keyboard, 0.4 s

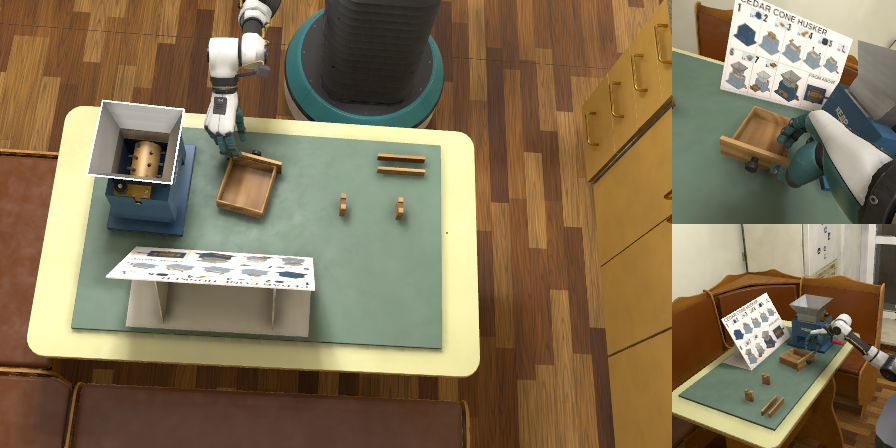R -101 1722 828, 28 92 -26, -31 -17 -93, 32, tips 15 23 125, 23 70 125, 6 70 126, -10 40 67, -21 39 60. Base. Camera 1817, 7 94 34, 100 -8 0

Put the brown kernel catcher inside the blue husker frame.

> a1 f8 s2 q1
